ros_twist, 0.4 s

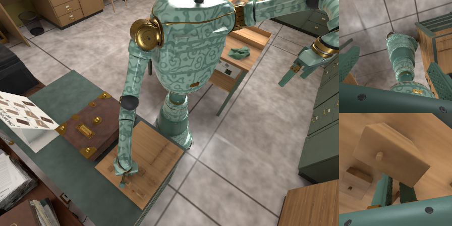R 377 -487 22, 1 0 -100, -26 -96 0, 12. L 445 194 598, 0 0 -100, 0 -100 0, 110. Base. Camera 638 -447 1008, -46 29 -84, 41 91 8

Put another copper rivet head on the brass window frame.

right_twist: {linear: {x: -0.100, y: -0.049, z: 0.140}, angular: {x: 0.00, y: 0.00, z: 0.00}}
right_gripper: {position: 0.000}
left_twist: {linear: {x: 0.000, y: 0.000, z: 0.000}, angular: {x: 0.00, y: 0.00, z: 0.00}}
left_gripper: {position: 0.110}
cmd_vel: {linear: {x: 0.000, y: 0.000}, angular: {z: 0.000}}
